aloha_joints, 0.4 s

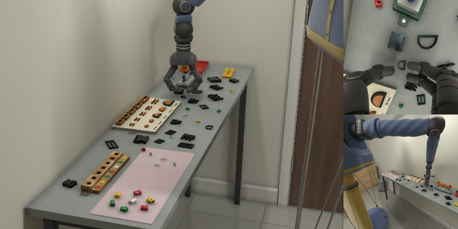R joints 76 85 -119 90 -48 -2 -83, 459 -797 26, -1 0 -100, -100 4 1, 25, tips 0 -24 158, 15 23 160, -15 23 160. Torso joints 880. Base. Camera 648 1337 722, -6 -93 -35, -100 6 1
[1.331, 1.484, -2.070, 1.579, -0.841, -0.033, -1.443, 0.17, 0.000, -0.024, 0.158, 0.015, 0.023, 0.160, -0.015, 0.023, 0.160, 0.880, 0.000, 0.000, 0.000]

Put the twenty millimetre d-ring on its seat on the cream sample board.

[1.379, 1.453, -2.177, 1.556, -0.781, -0.017, -1.419, 0.17, 0.000, -0.025, 0.159, 0.015, 0.023, 0.161, -0.015, 0.023, 0.161, 0.877, 0.000, 0.000, 0.000]
